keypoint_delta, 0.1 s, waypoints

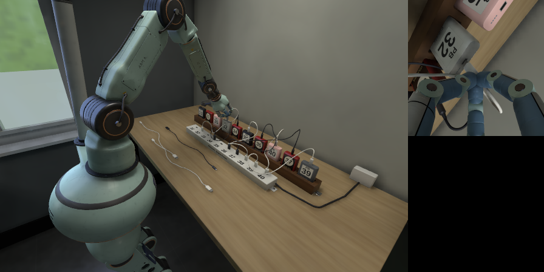R 141 407 1014, 47 76 44, 56 -65 52, 0, tips 0 -7 146, 7 4 146, -7 4 146. Base. Camera 556, 2 48 88, 100 -3 0

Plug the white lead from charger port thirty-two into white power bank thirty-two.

R500503500t500505498i494496497m507497497 B500500500
